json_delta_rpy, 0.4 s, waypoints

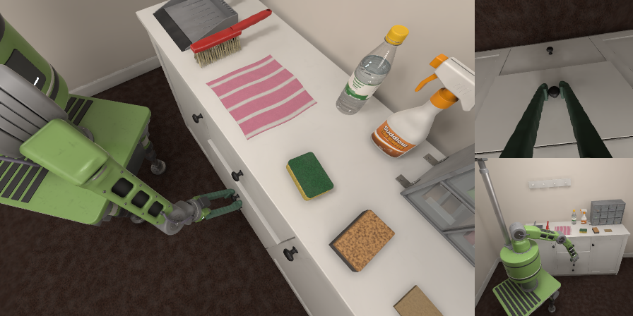R 730 -48 424, 45 46 -77, -71 70 0, 31. Camera 806 -253 1271, -10 42 -90, 98 21 -1

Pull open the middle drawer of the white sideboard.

{"arm": {"position": {"x": -116.4, "y": -119.2, "z": 0.0}, "rotation": {"roll": -0.1, "pitch": 0.0, "yaw": -0.1}, "grip": 0.13}}
